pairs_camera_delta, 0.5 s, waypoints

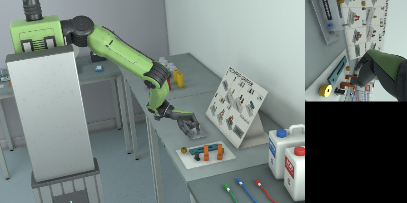R 187 145 1888, 42 82 -39, 90 -34 27, 12, tips 15 28 124, 15 66 125, 6 43 74, -10 40 66. Base. Camera 979, -10 -91 -39

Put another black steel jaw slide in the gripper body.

position x=+4 y=+58 z=-66 rotation rx=+1.3 ry=-3.2 rz=+4.3 grip=+1 thumb thumb_x=+0 thumb_y=+0 thumb_z=+0 index index_x=+0 index_y=+0 index_z=+0 middle middle_x=+0 middle_y=+0 middle_z=-1 ring ring_x=+0 ring_y=+0 ring_z=+0 | base forward=+0 left=+0 turn_left=+0.0
